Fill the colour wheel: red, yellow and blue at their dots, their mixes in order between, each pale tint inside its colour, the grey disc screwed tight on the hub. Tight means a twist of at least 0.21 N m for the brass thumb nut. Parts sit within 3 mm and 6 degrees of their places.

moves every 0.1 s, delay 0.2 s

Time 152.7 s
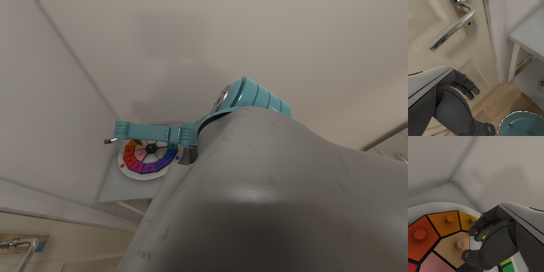C552 R415651362500600500483500598027t515526624i524568625m507568625e493600326 L425627224544588518590456495060t515491624i521416625m504416625e457610159 E427552

R564500521500514499500e549499511
R564501521500515499500e548495509
R564500521500515499500
R564500521500514499500
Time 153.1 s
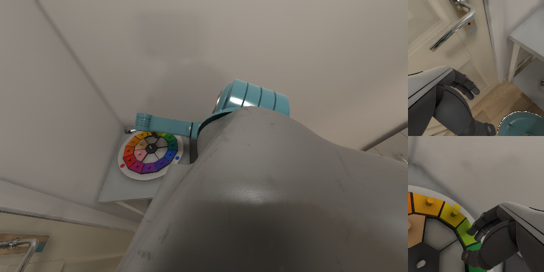C552 R439648369499600500499500600028t515525624i524568625m507568626e513601331 L425627224544588518590456495060t515491624i521416625m504416625e457610159 E427552

R563501521500514500500
R563501521500514500500
R563500520500514499500
R563500520500515499500e537488495
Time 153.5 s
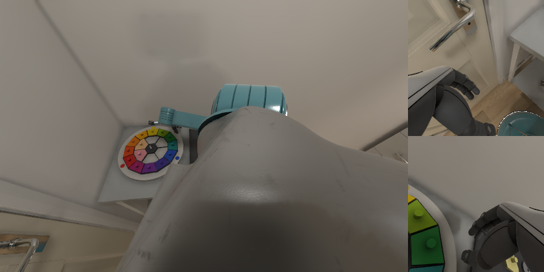C552 R466648378499600500520500598028t515525624i524568625m507568626e532598332 L425627224544588518590456495060t515491624i521416625m504416625e457610159 E427552

R563500520500515499500
R562501521500514499500
R559505519500512499500
R550510516500509499500
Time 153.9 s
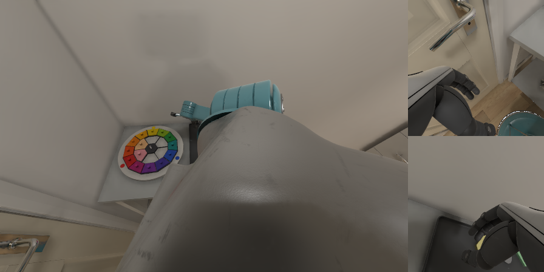C552 R493648387499600500540500592028t515525624i524568625m507568626e549593329 L425627224544588518590456495060t515491624i521416625m504416625e457610159 E427552

R533517510
R517519505501502500500
R506512502
hold
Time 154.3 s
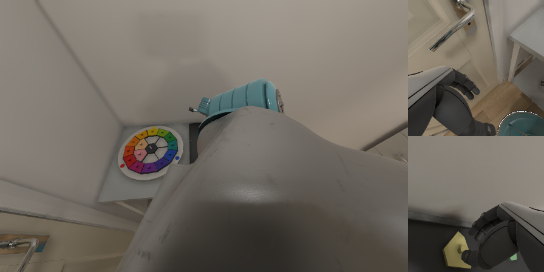C552 R514652393500600499552501586028t515525624i524568625m507568626e556591325 L425627224544588518590456495060t515491624i521416625m504416625e457610159 E427552

R500500500
hold
R500504500e500498503
R500512499
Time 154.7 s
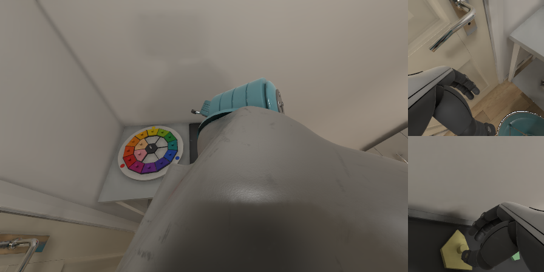C552 R515655394500600500552500585028t515525624i524568625m507568626e556592324 L425627224544588518590456495060t515491624i521416625m504416625e457610159 E427552

R500518499t500504500i500497500m500495500
R499519499t500505500i500496500
R499514499m500494499
R500507499t500504500i500496500m500494499
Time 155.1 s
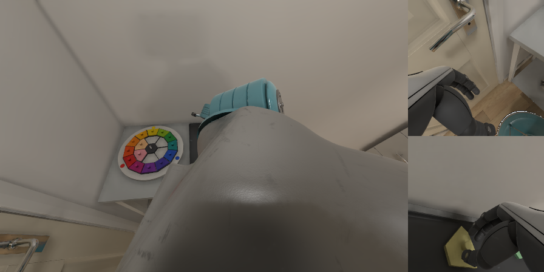C552 R515661393500600500552500585022t515528624i524566625m507565626e555593324 L425627224544588518590456495060t515491624i521416625m504416625e457610159 E427552

Rt500503500i500496500m500495500
R500500500t500503500i500496500m500496500
Rt500504500i500496500m500496500
Rt500504500i500496500m500495500
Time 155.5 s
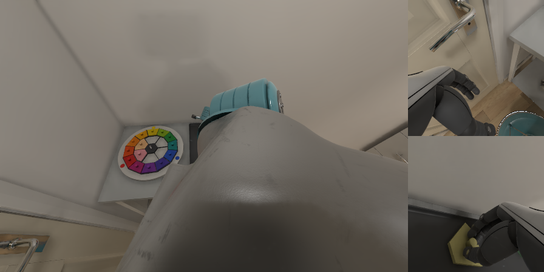C552 R515663393500600500552500585014t515532624i524562625m507559625e554594323 L425627224544588518590456495060t515491624i521416625m504416625e457610159 E427552

Rt500504500i500496500m500495500
Rt500499500i500496500m500501500
Rt500501500i500499500m500499500
Rt500505498i499499499m500497498
Rt501509497i499498499m499495498
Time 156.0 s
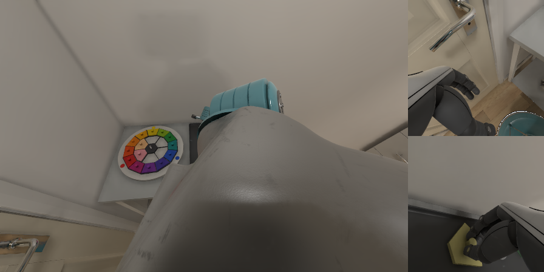C552 R515663393500600500552500585008t515534625i524557625m507556626e554594323 L425627224544588518590456495060t515491624i521416625m504416625e457610159 E427552

hold
R500497500t500507498
R500488500i499496499
R498476500500499500500
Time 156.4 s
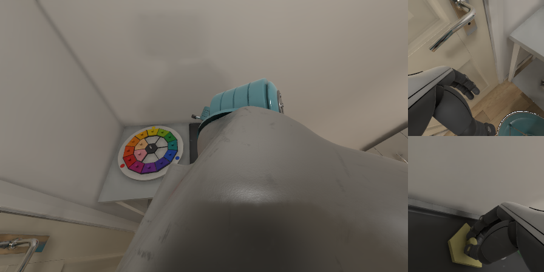C552 R515663393500600500552500585006t516536624i524558625m506555625e554594323 L425627224544588518590456495060t515491624i521416625m504416625e457610159 E427552

R492466498499497500500
R479463495499493499500e504489510
R460471490500485499500t500507498e497491515
R445481487500477500500t500508498i499495498e490494517
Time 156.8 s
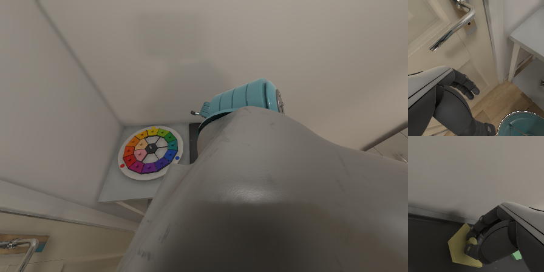C552 R514654393499600500551500586005t516536624i524558625m506554625e557592324 L425627224544588518590456495060t515491624i521416625m504416625e457610159 E427552

R438491485500473500500t500509498m500497499e484498517
R437497484500472500500e479500518
R436500483499472501500t500509497m500496498e476501518
R436500484499472501500i499494498m500496498e472501517
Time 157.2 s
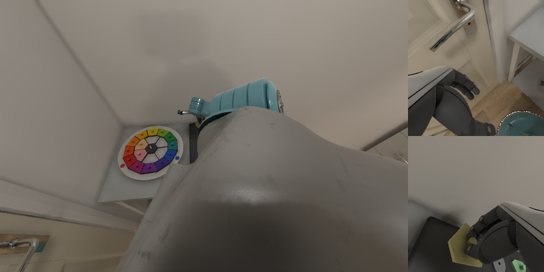C552 R493645388500600500523500597005t515536624i524557625m506554625e553589331 L425627224544588517590456495060t515491624i521416625m504416625e457610159 E427552

R436500484500472501500e469501516
R436500484500472501500
R435500484499472501500
R435500484499472501500
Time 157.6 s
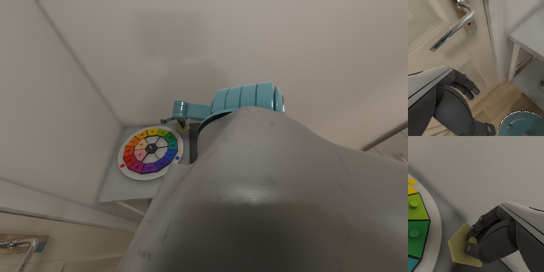C552 R466645381501600500483500599004t516537624i524557625m506554625e542590338 L425627224544588518590456495060t515491624i521416625m504416625e457610159 E427552

R436502484500473501500
R440506485500475501500
R449513487500481501500
R463520490499488501500
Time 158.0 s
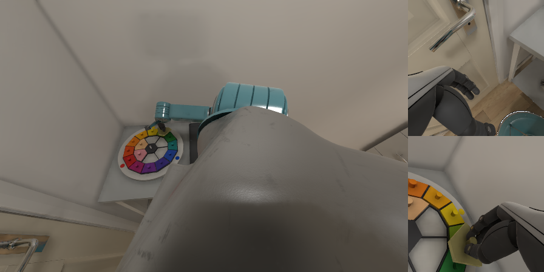C552 R439645374501600500446500584004t516537624i524557625m506554625e525591342 L425627224544588517590456495060t515491624i521416625m504416625e457610159 E427552

R480523494499494501500
R493520498
R499512500t499507498m500498499
Rt498505499i499495499m500498500
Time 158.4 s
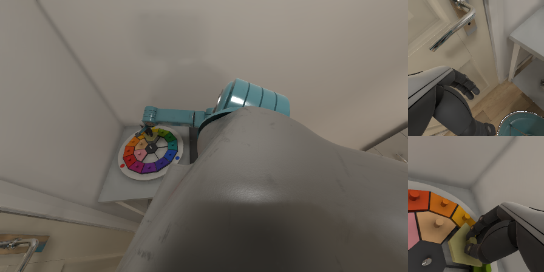C552 R424652370501600500430501572004t516537624i524557625m506554625e512594340 L425627224544588517590456495060t515491624i521416625m504416625e457610159 E427552

hold
Rt499506498
R500501500t500506498i499496498
R500504500
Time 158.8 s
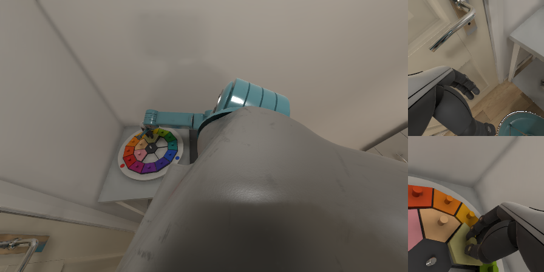C552 R423655370500600500430500571005t514536624i524557626m506554626e511595338 L425627224544588518590456495060t515491624i521416625m504416625e457610159 E427552

R500506500
R500506500
R500506500
R501508500t501507498m500497498
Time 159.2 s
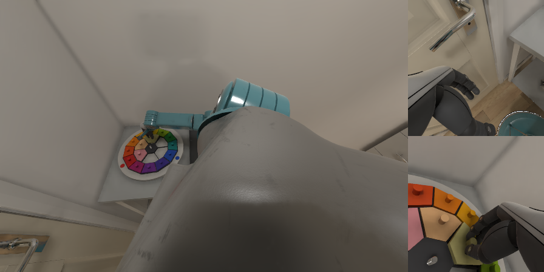C552 R423657370500600499430500572005t514536624i524557625m506554626e511596338 L425627224544588518590456495060t515491624i521416625m504416625e457610159 E427552

R501509500t502508498i499495499
Rt502509498m500496498
Rt501509497i499494498
Ri499496498
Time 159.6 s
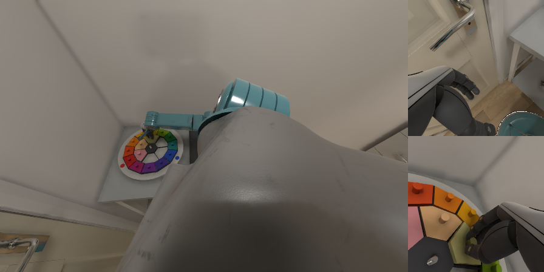C552 R423658371500600500430500572005t514535624i524556625m506554625e511596338 L425627224544588518590456495060t515491624i521416625m504416625e457610159 E427552

R501505498500500499500t501511497
Rt501510497
hold
R501504499500501499500
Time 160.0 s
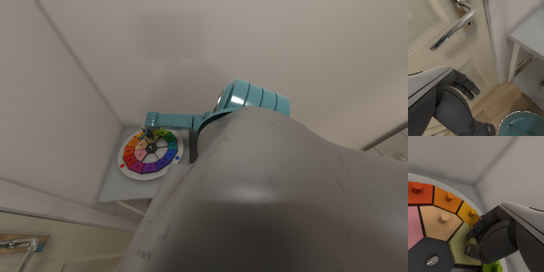C552 R423658371499600500430499572004t514536624i524556625m506554625e511596338 L425627224544588518590456495060t515491624i521416625m504416625e457610160 E427552

R501500500500503499500
R501498501500503499500
R501500501500502500500
R500502500
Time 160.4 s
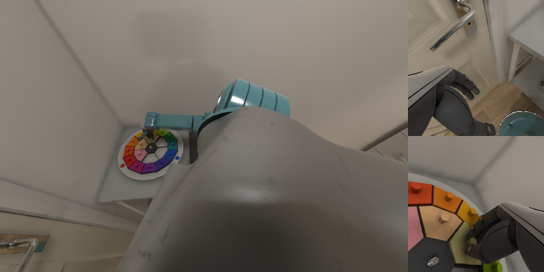C552 R423658371500600500432500573004t514536624i524557625m506554625e511596337 L425627224544588518590456495060t515491624i521416625m504416625e457610159 E427552

R500504500t502506498i499496499m500498499
R500505500
hold
Rt501507498
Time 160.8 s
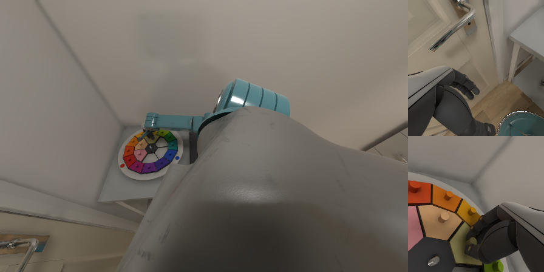C552 R423659371500600500433500574004t515536624i524557625m506554625e510597337 L425627224544588518590456495060t515491624i521416625m504416625e457610159 E427552

Rt501508498i498495498
Rt502509498i498494498m500497499
R500500500
Rt502510497
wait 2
Rt501507498i499495498m500498499
Rt500502500i500499500m500499500
Rt500499500i500501500m500501500
Rt500498500i500502500m500502500
Rt500498500i500502500m500502500
Rt500497500i500502500m500503500
Rt500496500i500503500m500504500
